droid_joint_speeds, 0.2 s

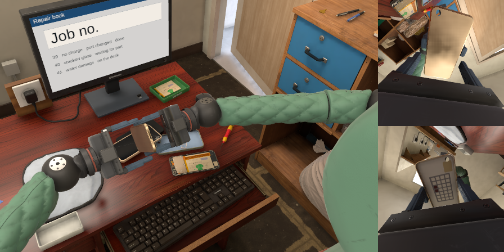R joints 51 50 -75 108 164 -34 31, 675 -38 141, 0 100 1, -71 1 -70, 76. L joints 41 44 -61 112 140 -33 -128, 653 -18 164, 0 -100 0, 71 0 71, 94. Torso joints 657. Base. Camera 95 211 824, 58 -40 -71, -53 -85 4

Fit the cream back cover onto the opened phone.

[0.00, 0.00, 0.00, 0.00, 0.00, 0.00, 0.00, 0.33, 0.01, -0.01, -0.01, 0.00, -0.01, 0.01, 0.01, 0.14, 0.000, 0.000, 0.000, 0.00]
